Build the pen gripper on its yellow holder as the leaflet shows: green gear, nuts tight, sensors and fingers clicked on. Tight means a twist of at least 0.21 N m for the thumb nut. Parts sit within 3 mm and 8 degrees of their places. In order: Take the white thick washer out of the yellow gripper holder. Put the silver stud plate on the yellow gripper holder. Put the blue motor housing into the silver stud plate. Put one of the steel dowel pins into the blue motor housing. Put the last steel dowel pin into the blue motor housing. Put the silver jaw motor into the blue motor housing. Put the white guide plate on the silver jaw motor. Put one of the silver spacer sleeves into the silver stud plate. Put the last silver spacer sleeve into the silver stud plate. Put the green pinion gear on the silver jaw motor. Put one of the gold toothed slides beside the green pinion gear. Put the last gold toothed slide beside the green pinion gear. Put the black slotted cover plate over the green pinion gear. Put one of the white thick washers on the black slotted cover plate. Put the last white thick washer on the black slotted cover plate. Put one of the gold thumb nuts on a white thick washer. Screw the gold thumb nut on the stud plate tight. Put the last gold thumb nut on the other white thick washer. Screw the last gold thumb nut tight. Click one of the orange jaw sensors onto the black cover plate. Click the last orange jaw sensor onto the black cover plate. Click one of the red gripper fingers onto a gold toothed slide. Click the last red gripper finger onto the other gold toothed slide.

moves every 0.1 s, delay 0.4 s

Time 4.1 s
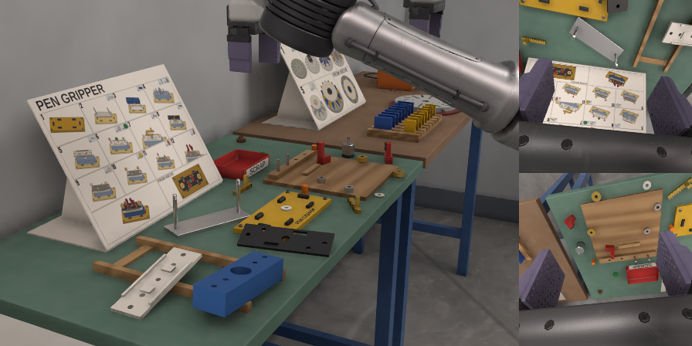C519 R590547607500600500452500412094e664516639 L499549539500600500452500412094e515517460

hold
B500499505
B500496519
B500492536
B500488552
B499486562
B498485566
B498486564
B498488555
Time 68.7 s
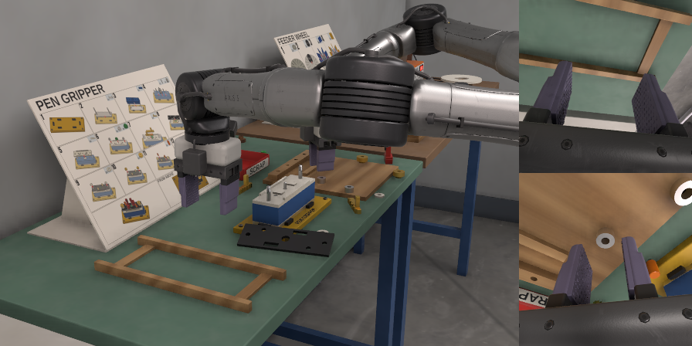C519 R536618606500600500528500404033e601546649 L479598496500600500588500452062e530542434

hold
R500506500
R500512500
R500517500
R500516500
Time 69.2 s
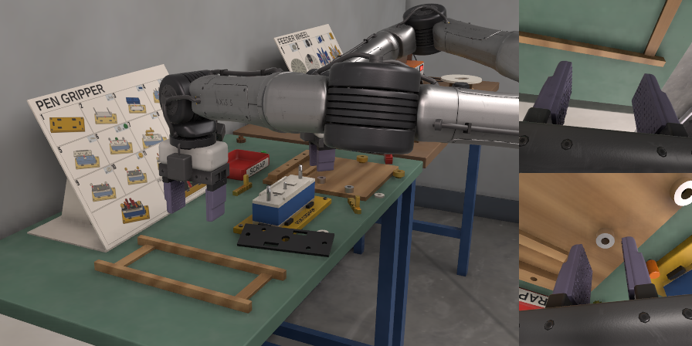C519 R536618606500600500528500404033e601546649 L475597490500600500588500452062e531542431

R500513500e496502498
R500508500
hold
R500501500
R500500500500500500481 L500500500
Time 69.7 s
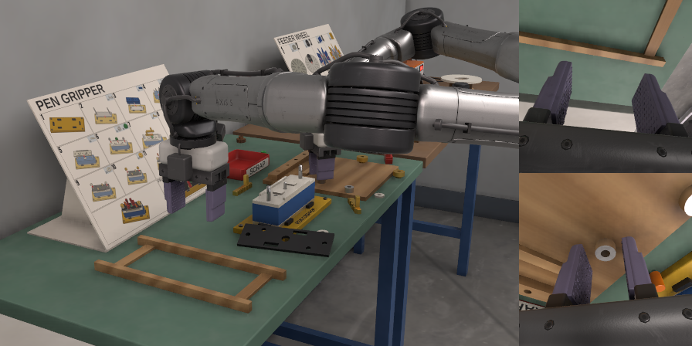C519 R536624606500600500528500404033e600549649 L475597490500600500588500452062e531542431

hold
hold
hold
hold
hold
R500499500
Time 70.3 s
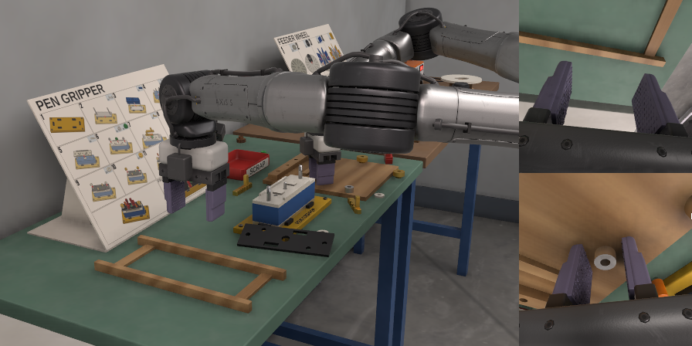C519 R536626606500600500528500404033e599549649 L475597490500600500588500452062e531542431

R500492500500500500495
R500483499
R498477496
R495475490500499500500
R489473478500498500500
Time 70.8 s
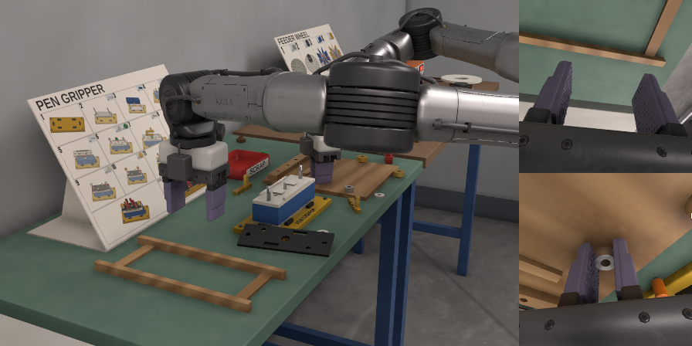C519 R536626606500600500528500404018e599549649 L475597490500600500588500452062e531542431

R485472466500497500500
R481471459500496500500e470483478
R480471457500496500500e468482474
R480472458500497500500e470482473
R482477461500497500500e473487474
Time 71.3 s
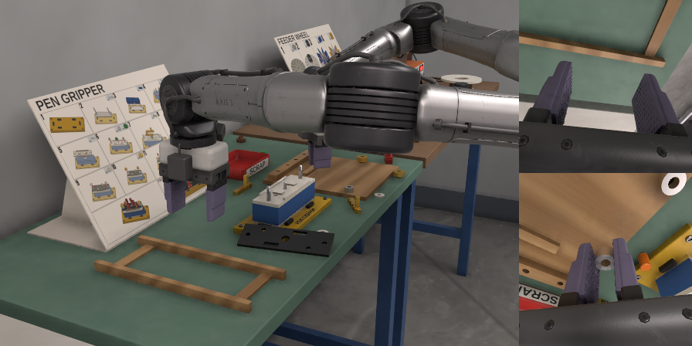C519 R534614602500600500529500404018e598544647 L475597490500600500588500452062e531542431

R487492472e480493480
R493506484500499500500e487502488
R498509494
hold
hold
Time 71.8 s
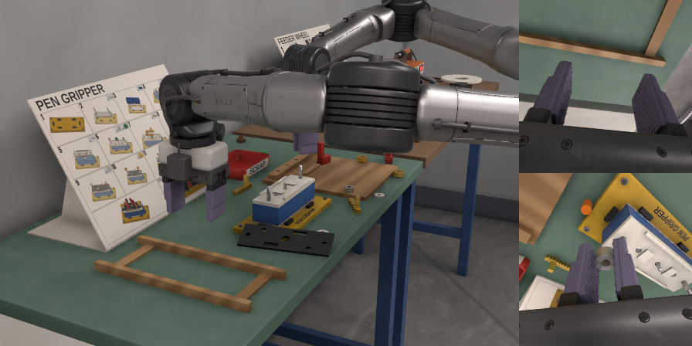C519 R524600580500600500535500406018e582536635 L475597490500600500588500452062e531542431

hold
R500505500500499500500
R500510500
R500511501
R500507501
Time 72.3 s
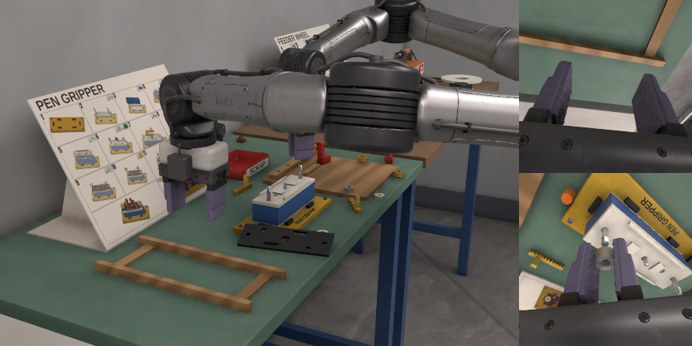C519 R522602576500600500536500407018e579537632 L475597490500600500588500452062e531542431

R500506500
R500507500
R500512500
R500516500
R500515500
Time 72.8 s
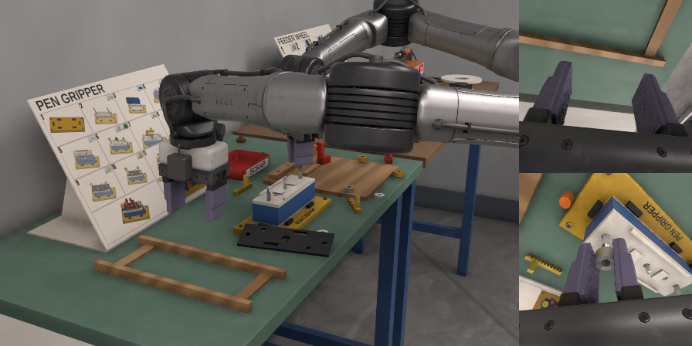C519 R522606576500600500537500407018e578539632 L475597490500600500588500452062e531542431

R500511500
hold
hold
R500501500
hold
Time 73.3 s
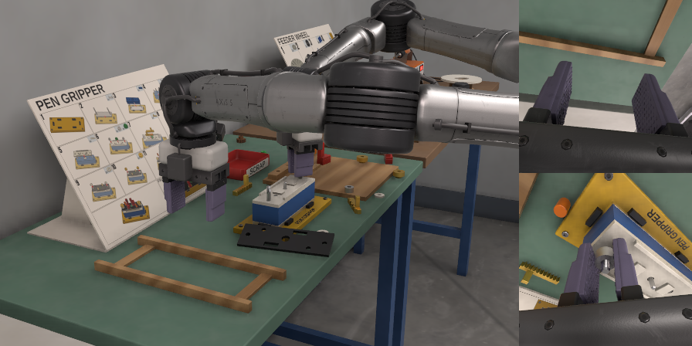C519 R522612576500600500537500407018e577542632 L475597490500600500588500452062e531542431

R500501500500500500510
R500501500500500500508
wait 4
R500498500
R500491500
R500482500e503489501
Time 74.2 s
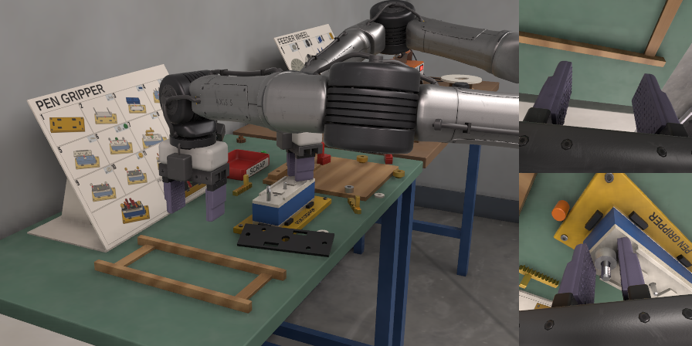C519 R522613576500600500537500407026e577543632 L475597490500600500588500452062e531542431

R501474501e505483501
R505472503
R518487509500498500500
R531505516500497500500
R541518521500497500500
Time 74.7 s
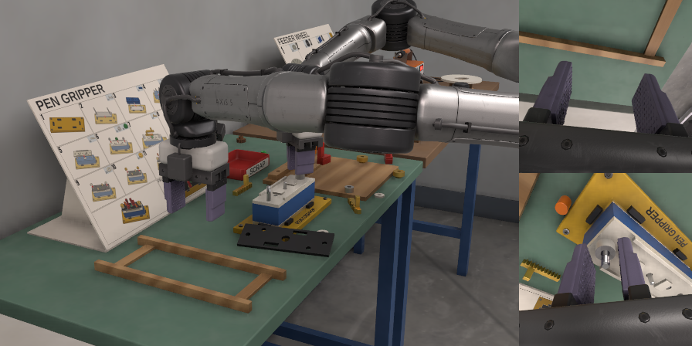C519 R522607576500600500537500407026e578539632 L475597490500600500588500452062e531542431

R543522523500496500506
R541522522500496500500
R537521519500497499500e530510521
R527520513500498499500e520508513
R514518507
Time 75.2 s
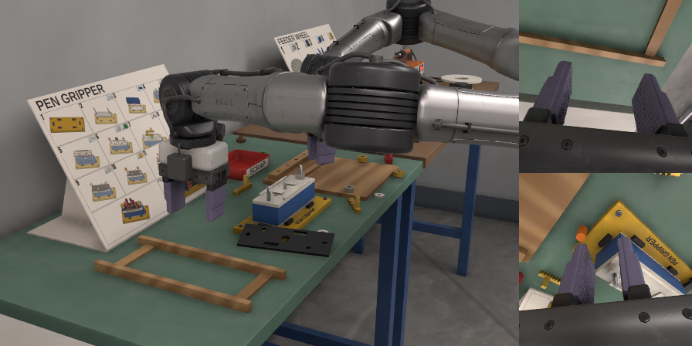C519 R538608584499600500541500409026e591540643 L475597490500600500588500452062e531542431

R505511503500499500500
hold
hold
hold
R500506500
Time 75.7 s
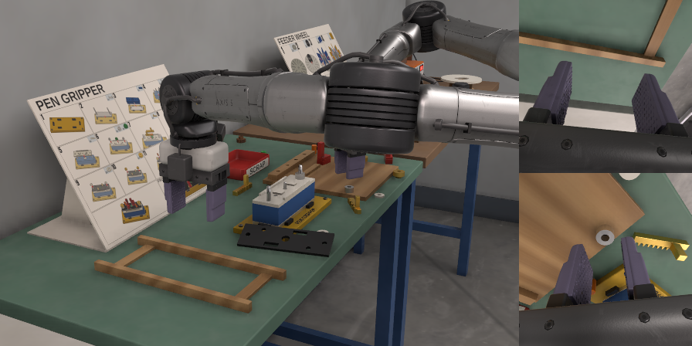C519 R550617590500600500544500410032e600544649 L475597490500600500588500452062e531542431

R500512500
R500516500
R500516500
R500513500
R500508500
R499504500
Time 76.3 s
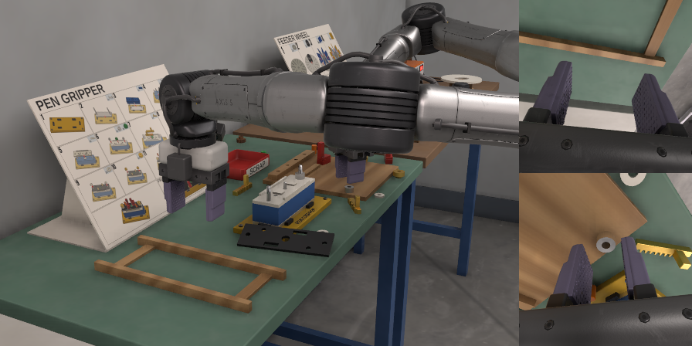C519 R550620590500600500545500411032e600546649 L475597490500600500588500452062e531542431

hold
R500500500
R500500500500501500482
hold
R500500500500500500500
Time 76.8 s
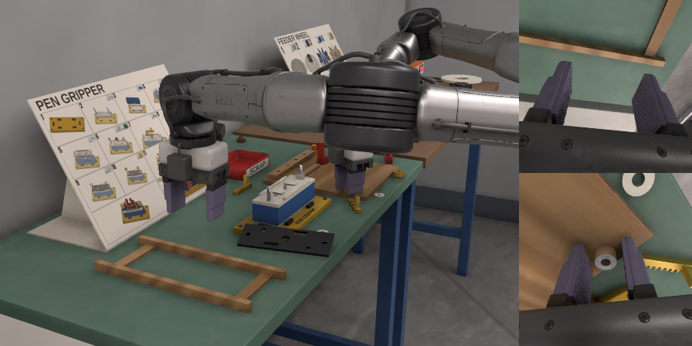C519 R550626590500600500545500411032e599549648 L475597490500600500588500452062e531542431

hold
hold
hold
hold
hold
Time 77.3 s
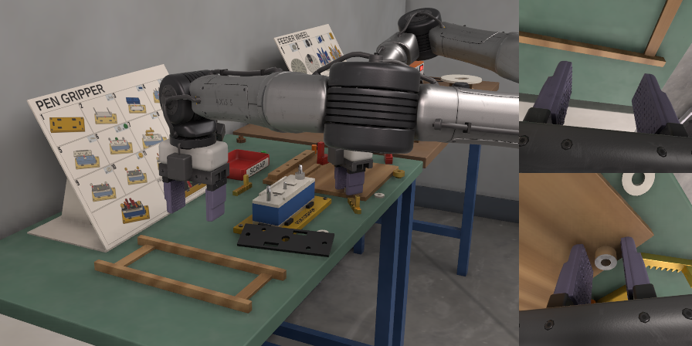C519 R550626590500600500545500410027e599549648 L475597490500600500588500452062e531542431

R500498500500500500495
R500491500
R499483500
R498477498e502487500
R496475496e499485498
R492475491
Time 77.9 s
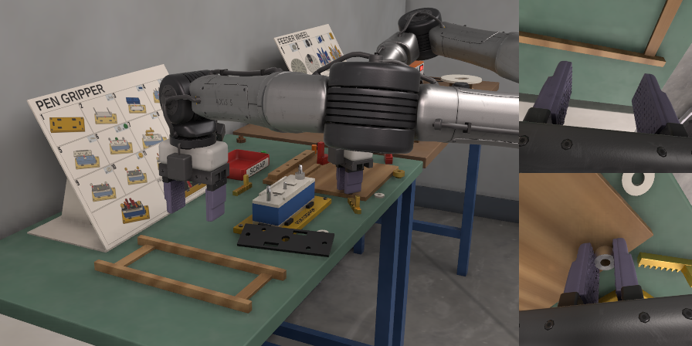C519 R550625590500600500545500410018e599549648 L475597490500600500588500452062e531542431

R487477486
R478480476
R469483468
R463487462e459490467
R462489461e460491464
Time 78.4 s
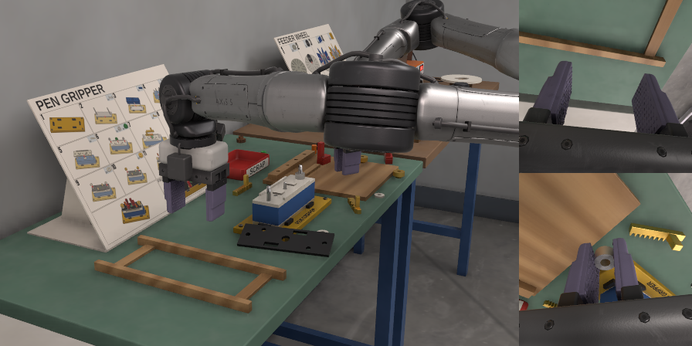C519 R547612587500600500545500410018e597542647 L475597490500600500588500452062e531542431

R462490460e462493462
R462490460e465496461
R462490460e468497460
R462490461e470498458
R463490462
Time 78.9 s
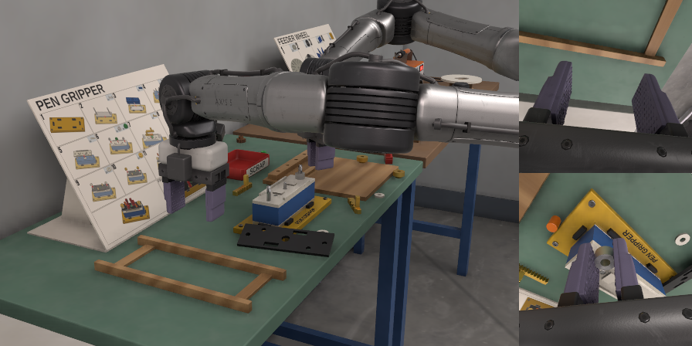C519 R528605568501600500544500410018e577537630 L475597490500600500588500452062e531542431

R466492465
R476499474
R486506485
R494507495
R498503499
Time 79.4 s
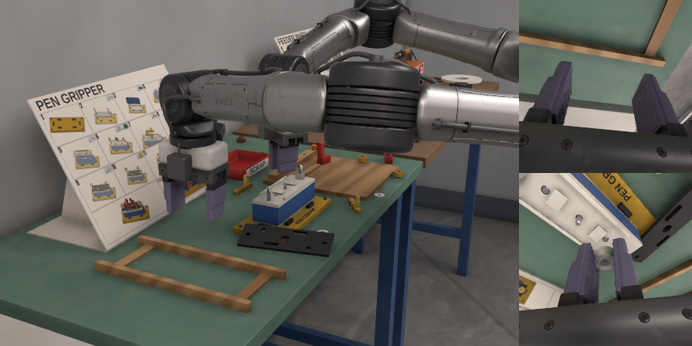C519 R510600550501600500545500410018e564536613 L475597490500600500588500452062e531542431

hold
hold
R500506500
R500511500
R500511500
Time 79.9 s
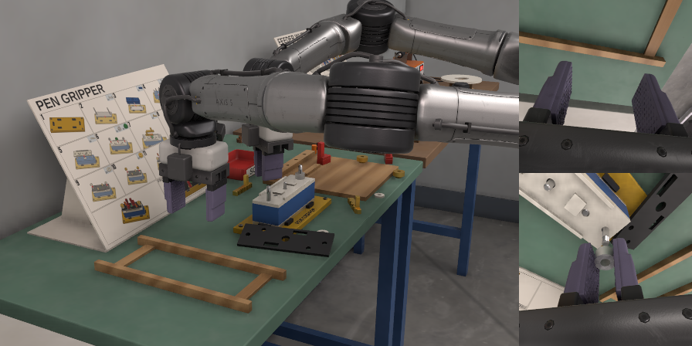C519 R505602544500600500545500410018e559539604 L475597490500600500588500452062e531542431

R500507500
R500506500
R500508500
R500512500
R500516500e498507498
